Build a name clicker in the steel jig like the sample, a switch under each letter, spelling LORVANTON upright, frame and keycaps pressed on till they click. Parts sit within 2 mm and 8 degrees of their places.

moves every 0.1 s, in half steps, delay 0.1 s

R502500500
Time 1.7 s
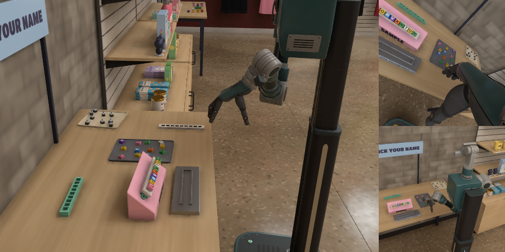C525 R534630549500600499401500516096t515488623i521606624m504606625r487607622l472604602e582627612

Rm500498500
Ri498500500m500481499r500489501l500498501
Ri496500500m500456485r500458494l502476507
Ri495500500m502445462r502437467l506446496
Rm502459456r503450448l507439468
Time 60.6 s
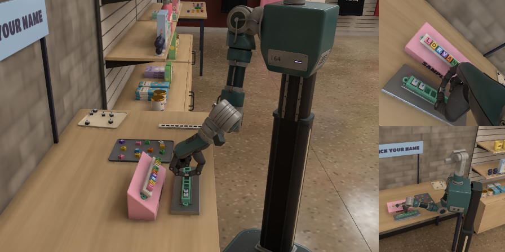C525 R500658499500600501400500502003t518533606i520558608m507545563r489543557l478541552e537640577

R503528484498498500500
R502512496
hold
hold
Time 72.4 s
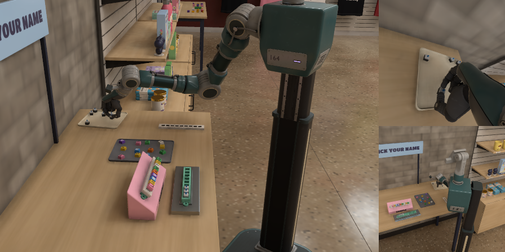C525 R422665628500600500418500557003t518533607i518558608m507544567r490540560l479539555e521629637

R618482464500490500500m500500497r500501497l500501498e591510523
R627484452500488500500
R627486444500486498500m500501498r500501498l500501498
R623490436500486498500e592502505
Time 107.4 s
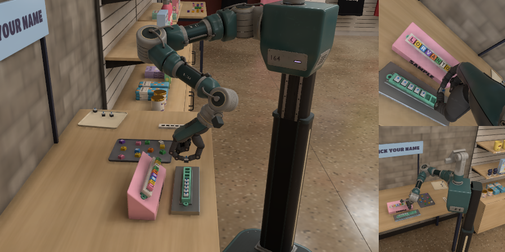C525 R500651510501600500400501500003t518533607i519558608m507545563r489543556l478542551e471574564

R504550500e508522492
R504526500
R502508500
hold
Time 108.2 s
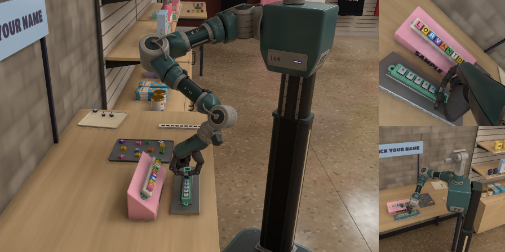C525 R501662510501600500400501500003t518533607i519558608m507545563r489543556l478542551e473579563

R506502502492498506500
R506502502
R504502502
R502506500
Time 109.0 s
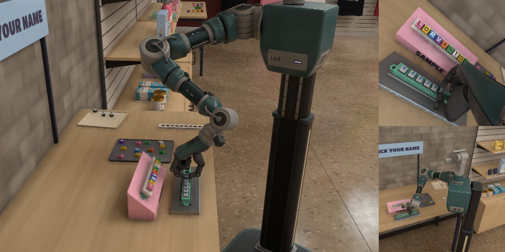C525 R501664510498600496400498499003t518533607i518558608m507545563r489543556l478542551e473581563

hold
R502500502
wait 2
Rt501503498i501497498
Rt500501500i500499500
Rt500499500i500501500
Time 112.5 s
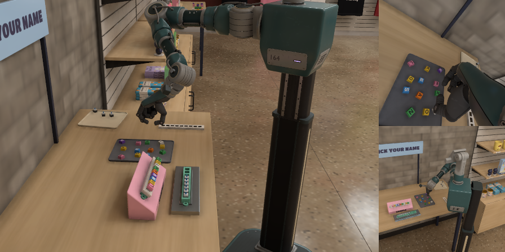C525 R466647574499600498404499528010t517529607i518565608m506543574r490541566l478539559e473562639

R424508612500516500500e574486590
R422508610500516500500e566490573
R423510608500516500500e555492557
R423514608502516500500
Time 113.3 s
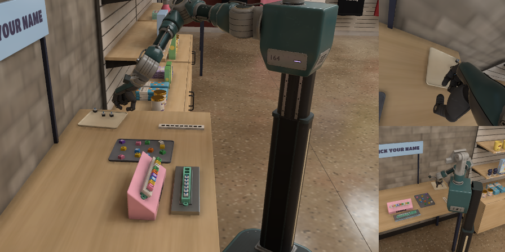C525 R433652618500600499412501548010t517529607i518565608m506543574r490541566l478539559e494557664

R415518602502516500500
R413520598500516500500
R411524596500516500500
R413528590502514500500
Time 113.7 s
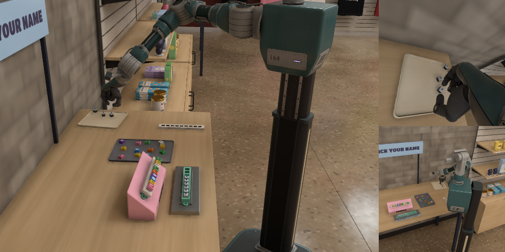C525 R416656638500600499418501557010t517529607i518565608m506543574r490541566l478539559e493558663

R418528582502512502500
R433526563502510502500e435512429
R452526542502508502500e441514429
R473522521e457516442
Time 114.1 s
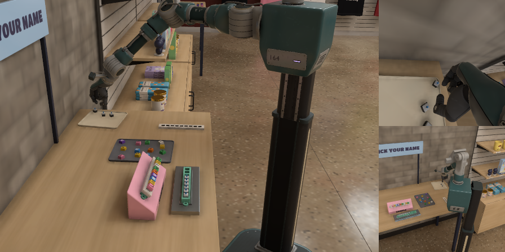C525 R399662655501600499423501564010t517529607i518565608m506543574r490541566l478539559e482560653

R492512508
hold
R506498498
hold
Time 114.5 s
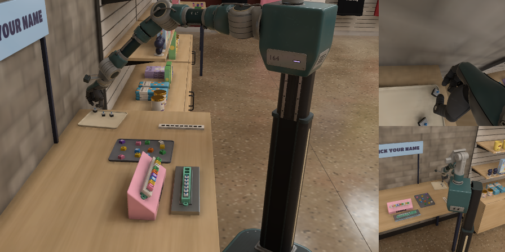C525 R395666658500600500424501566010t517529607i518565608m506543574r490541566l478539559e477561646

R504500498500502500500
R500510496500504500500
R498522492500506500500
R500526492
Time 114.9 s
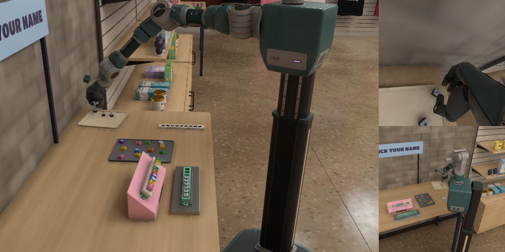C525 R395666658500600499425501567010t517529607i518565608m506543574r490541566l478539559e477562645

R502520494
hold
hold
hold
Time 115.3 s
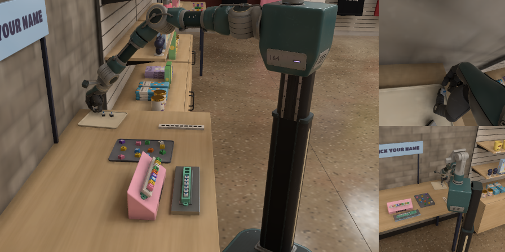C525 R394671657500600499427501568010t517529607i518565608m506543574r490541566l478539559e474565640

hold
R506498498
hold
Rt501505500i501494500
R506496498500502502500
Ri500494500
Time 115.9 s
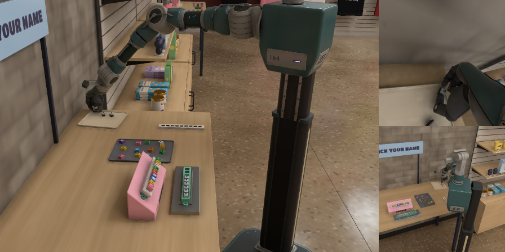C525 R394671657500600499427501568006t518531607i518562608m506543574r490541566l478539559e474565640

Ri501494499
Rt500499498i501498498
Rt500501497i501496497m500500498r500500498l501500498
R506498498i500498498m500500497r500500497
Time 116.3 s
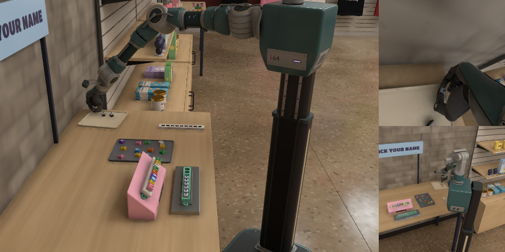C525 R394671657500600499427500569004t518532606i519558607m506543574r490541566l478539559e474564640

Rt500504499i500497499m500500497l501500497
Rm500500497r500500497
Rt500504499i500496499m500500497r500500497l500500498
R506488500t500505498i501494498m500500497l500500498
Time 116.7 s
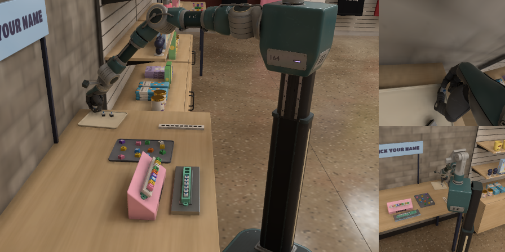C525 R394671657500600499427500569003t518533606i518558608m506543570r490541562l479539556e474564640

R506470500i501493497m500500497r500500497l500501498
R506450498500498500500t500506497m500500497l501501498
R506434498
R508418498t501506497m500500497r500501498l500501498
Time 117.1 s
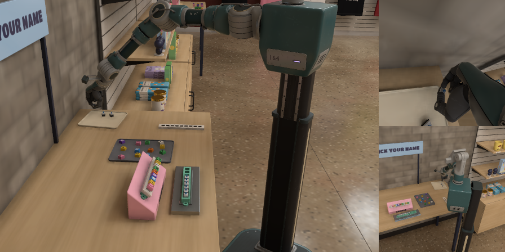C525 R394665657500600500427500568003t518533606i518558608m506543566r490541559l479540553e476562644

R508400498
R506390498500500498500
R504394498m500501499r499501498l500501499
R504412496e519474517
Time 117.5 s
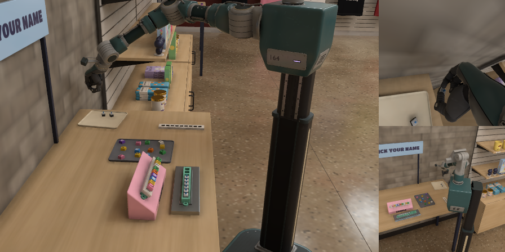C525 R395645657500600500427500568003t518533606i518558608m506543564r490541557l479541552e486557656

R504432496
R504458498
R502480498
hold
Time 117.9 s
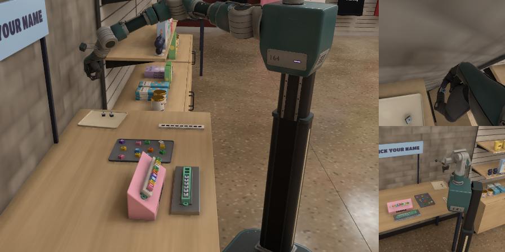C525 R395633657500600500427500568003t518533606i518558608m506544563r490542556l478542551e490553660

hold
R502498498
hold
R513494485500498500500
R530486461500496500500
R551480432500490500500
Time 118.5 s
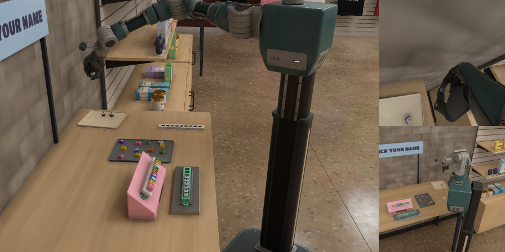C525 R395632657500600500426500568003t518533606i518558608m506544563r490542556l478542551e490552661

R569480407500486500500
R579486392500484500500e525494519
R584492386498484500500
R584494384498482498500
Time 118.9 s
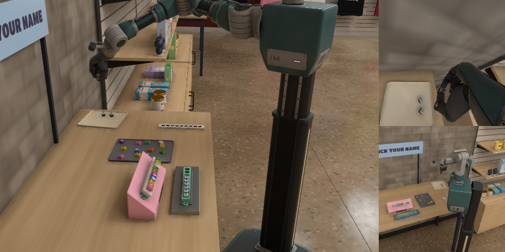C525 R407629640500600500421500561003t518533606i518558608m506544563r490542556l478542551e496549665

R584496384500482498500
R586496384500482498500
R586496384500484498500
R584498384500484498500e473512483
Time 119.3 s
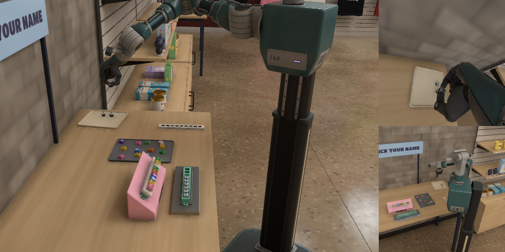C525 R424628618499600500414500551003t518533606i518558608m506544563r490542556l478542551e497549666

R584500384500482498500e463520472
R584500384498482500500e458524464
R584500386500482500500
R584500386500482500500
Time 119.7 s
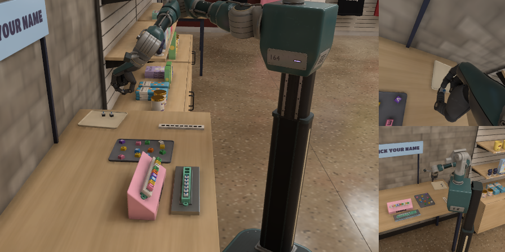C525 R441627595500600500409500541003t518533606i518558608m506544563r490542556l478542551e490552660

R584500384500482498500
R584502384500484498500
R584502386500484498500
R586502388500482500500
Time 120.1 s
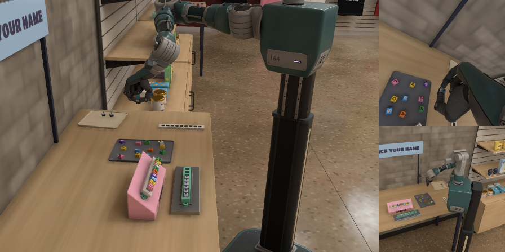C525 R457627573500600500405500530003t518533606i518558608m506544563r490542556l478542551e477558646

R586502388500482500500e446538375
R584504386500482500500
R584504386500484500500
R586506386500484500500
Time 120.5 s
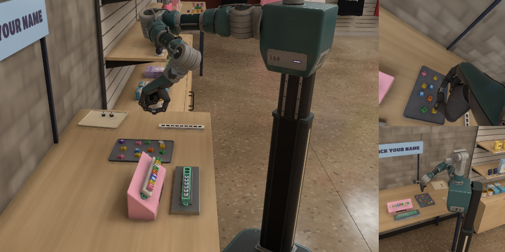C525 R474628550500600499402500518003t518533606i518558608m506544563r490542556l478542551e466567620

R586506388500482498500e495526352
R583508392500482498500e503496354
R575508402498484500500e511468364
R562510419498488500500e520462383
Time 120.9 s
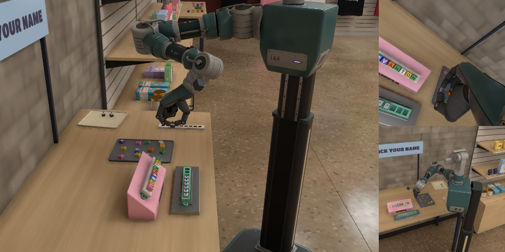C525 R491630528501600500400501507003t518533606i518558608m506544563r490542556l478542551e464572589

R547514440498492500500e518466415
R530512463500494500500e515480447
R515506485
hold
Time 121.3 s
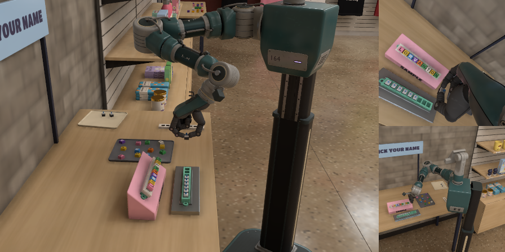C525 R500632514500600500400500500003t518533606i518558608m506544563r490542556l478542551e468566570

hold
hold
hold
Re500520508
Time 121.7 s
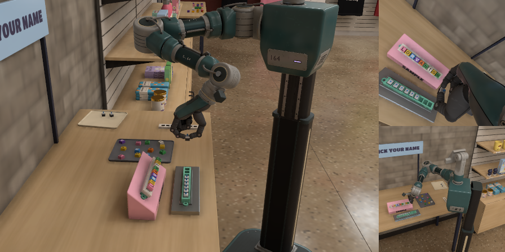C525 R501632514500600500400500499003t518533606i518558608m506544563r490542556l478542551e468566570

Re499540516
Re501554520
Re503552518
Re503542514
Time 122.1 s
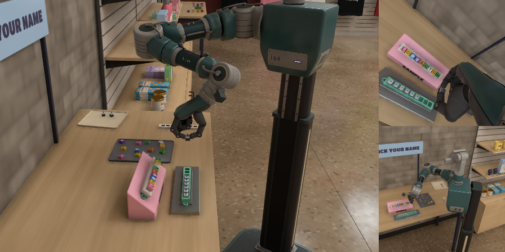C525 R501632514501600500400501499003t518533606i518558608m506544563r490542556l478542551e468572572

hold
hold
hold
R504524500e500496498
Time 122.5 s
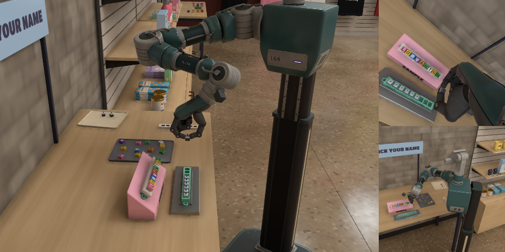C525 R501632514501600500400501499003t518533606i518558608m506544563r490542556l478542551e468577573

R502552500e500488492
R502580500e503496488
R502592500e506518490
R502596502e510536495
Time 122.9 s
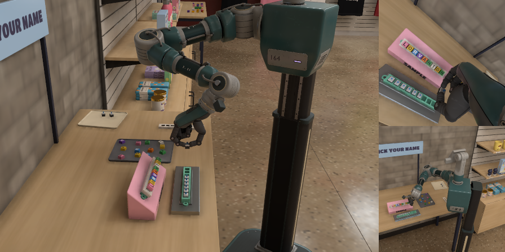C525 R501641514500600499400500499003t518533606i518558608m506544563r490542556l478542551e469576571

R502586502e512538497
R502566502
R504548500
R504526500
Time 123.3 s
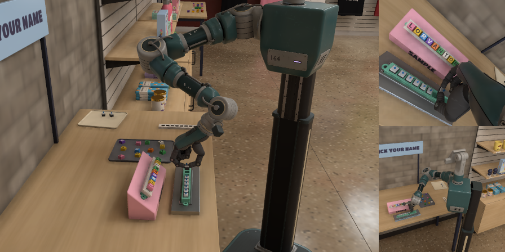C525 R501659514501600500400501500003t518533606i518558608m506544563r490542556l478542551e471583570

hold
hold
hold
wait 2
R502500502496500504500
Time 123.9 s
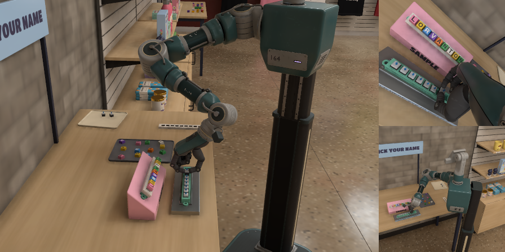C525 R501662514501600499400501499003t518533606i518558608m506544563r490542556l478542551e472585570

R502502504492500506500
hold
R504502502
R504506500
